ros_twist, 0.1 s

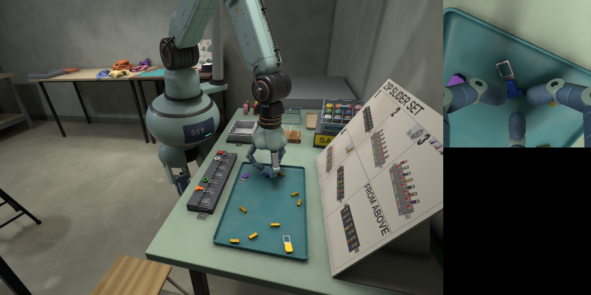R 457 16 25, -1 -1 -100, 83 56 -1, 25, tips 0 -20 132, 17 10 133, -18 10 133. Base. Camera 878 -403 433, -75 46 -48, 56 82 -8

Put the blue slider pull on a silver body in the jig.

twist: {linear: {x: -0.001, y: -0.007, z: -0.016}, angular: {x: 0.00, y: 0.03, z: 0.89}}
gripper: {position: 0.025}
thumb: {thumb_x: 0.000, thumb_y: 0.000, thumb_z: 0.000}
index: {index_x: 0.000, index_y: 0.000, index_z: 0.000}
middle: {middle_x: 0.000, middle_y: 0.000, middle_z: 0.000}
cmd_vel: {linear: {x: 0.000, y: 0.000}, angular: {z: 0.00}}
